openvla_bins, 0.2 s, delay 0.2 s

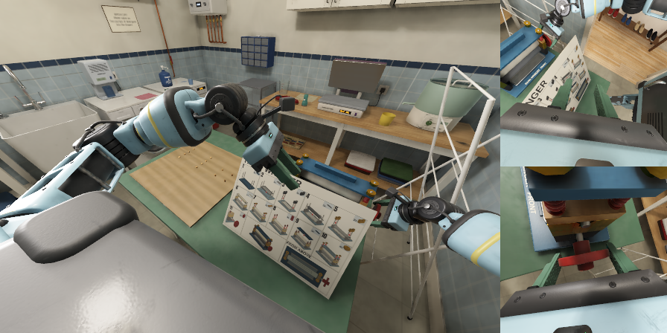R 484 184 655, -19 28 94, 60 -73 34, 82. L 96 23 374, 67 70 25, -31 57 -76, 42. Base. Head 27 40. Camera 1439, 0 -77 -64

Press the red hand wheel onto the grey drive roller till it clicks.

130 129 127 128 128 128 162 128 128 128 128 128 128 97 128 128 128 128 128
